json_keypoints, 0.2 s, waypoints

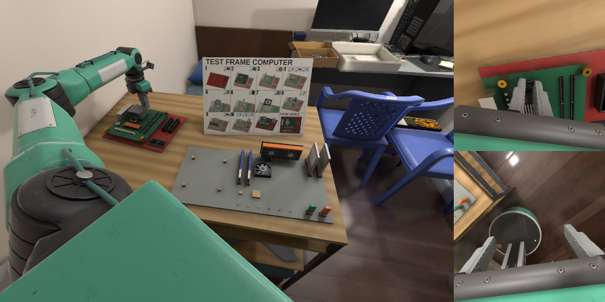R 442 -235 284, 0 0 -100, 0 -100 0, 110. L 463 828 59, 0 0 -100, 4 -100 0, 13. Base. Head 40 47. Camera 115 53 574, 52 44 -73, 64 -77 0
{"right": {"points": [441.8, -234.8, 403.7, 441.5, -169.9, 283.6, 441.5, -299.9, 283.7]}, "left": {"points": [463.1, 827.4, 178.9, 464.2, 811.1, 58.9, 462.8, 844.4, 59.0]}, "base": [0.0, 0.0, 0.000], "head": [0.697, 0.822]}

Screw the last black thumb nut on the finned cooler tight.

{"right": {"points": [441.7, -235.0, 403.6, 441.5, -170.0, 283.6, 441.5, -300.0, 283.6]}, "left": {"points": [463.2, 825.2, 179.3, 460.0, 810.8, 59.3, 467.0, 839.9, 59.4]}}
